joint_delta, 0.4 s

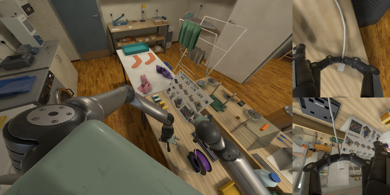R joints 24 30 -52 132 -11 -102 -23, 503 -105 317, 69 -12 -71, 7 99 -10, 0, tips 0 -13 129, 23 87 141, 0 5 131, -23 87 140. L joints 57 19 -106 91 -53 -31 89, 390 18 15, 6 -13 -99, -44 89 -14, 0, tips 0 13 128, 23 -92 137, 0 -5 130, -23 -91 139. Torso joints 914. Base. Camera 119 40 836, 53 34 -78, 53 -85 0

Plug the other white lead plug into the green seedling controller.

R500500500500500500500499t500504498i500500500m500494496r500500500 L504503504510490499508499t500497499i500502501m500505497r500495496 B500500500
